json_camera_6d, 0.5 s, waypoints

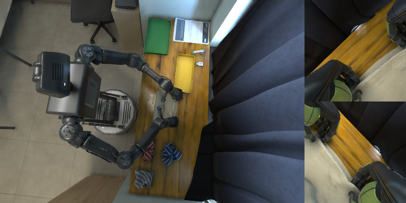R 145 142 1153, 0 18 98, 99 -17 3, 16, tips 16 35 122, 21 65 124, 4 66 124, -13 64 122, -27 66 109. L 181 -22 1185, 0 23 97, -95 -30 7, 16, tips 16 -35 122, 21 -64 124, 4 -67 124, -13 -65 122, -28 -67 109. Base. Camera 1922, 0 -20 -98
{"right": {"position": [0.145, 0.142, 1.153], "rotation": [-0.172, -0.969, 0.175, 0.985, -0.170, 0.030], "gripper": 0.016, "thumb": [0.016, 0.035, 0.122], "index": [0.021, 0.065, 0.124], "middle": [0.004, 0.066, 0.124], "ring": [-0.013, 0.064, 0.122], "little": [-0.027, 0.066, 0.109]}, "left": {"position": [0.181, -0.022, 1.185], "rotation": [-0.312, 0.925, -0.218, -0.950, -0.303, 0.074], "gripper": 0.016, "thumb": [0.016, -0.035, 0.122], "index": [0.021, -0.064, 0.124], "middle": [0.004, -0.067, 0.124], "ring": [-0.013, -0.065, 0.122], "little": [-0.028, -0.067, 0.109]}, "base": [0.000, 0.000, 0.000]}

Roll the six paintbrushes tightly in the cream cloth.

{"right": {"position": [0.140, 0.144, 1.157], "rotation": [-0.171, -0.969, 0.177, 0.985, -0.167, 0.040], "gripper": 0.010, "thumb": [0.016, 0.038, 0.122], "index": [0.021, 0.062, 0.124], "middle": [0.004, 0.064, 0.125], "ring": [-0.013, 0.061, 0.122], "little": [-0.027, 0.064, 0.109]}, "left": {"position": [0.177, -0.022, 1.191], "rotation": [-0.308, 0.926, -0.217, -0.951, -0.302, 0.065], "gripper": 0.007, "thumb": [0.016, -0.039, 0.122], "index": [0.021, -0.060, 0.123], "middle": [0.004, -0.063, 0.124], "ring": [-0.013, -0.061, 0.122], "little": [-0.028, -0.063, 0.109]}, "base": [0.000, 0.000, 0.000]}
